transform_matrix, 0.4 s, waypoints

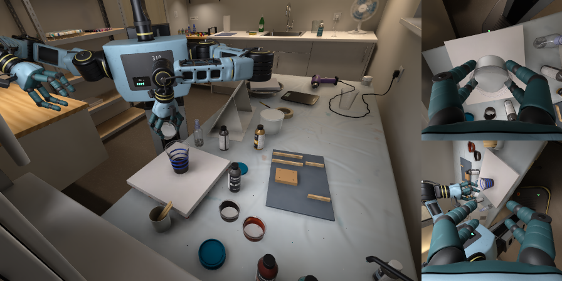R 297 -259 375, 12 69 -71, -12 -70 -70, 48, tips 18 -32 131, 19 32 131, -19 32 131, -19 -32 131. L 305 41 220, -19 -14 -97, -61 79 0, 46, tips 19 30 131, 19 -32 131, -19 -33 131, -19 32 131. Base. Camera 961 136 602, -82 8 -57, 14 99 -6
right matrix: 0.986 -0.118 0.117 0.297 -0.166 -0.700 0.695 -0.259 0.000 -0.704 -0.710 0.375; gripper: 0.048; thumb: 0.018 -0.032 0.131; index: 0.019 0.032 0.131; middle: -0.019 0.032 0.131; ring: -0.019 -0.032 0.131
left matrix: -0.772 -0.609 -0.185 0.305 -0.593 0.794 -0.138 0.041 0.231 0.003 -0.973 0.220; gripper: 0.046; thumb: 0.019 0.030 0.131; index: 0.019 -0.032 0.131; middle: -0.019 -0.033 0.131; ring: -0.019 0.032 0.131
base: 0.000 0.000 0.000

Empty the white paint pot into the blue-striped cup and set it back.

right matrix: 0.986 -0.118 0.117 0.297 -0.166 -0.701 0.694 -0.259 0.000 -0.703 -0.711 0.375; ring: -0.019 -0.033 0.131
left matrix: -0.665 -0.614 -0.426 0.310 -0.517 0.790 -0.330 0.045 0.539 0.001 -0.842 0.223; gripper: 0.030; thumb: 0.019 0.023 0.130; index: 0.019 -0.021 0.129; middle: -0.019 -0.023 0.130; ring: -0.019 0.022 0.130
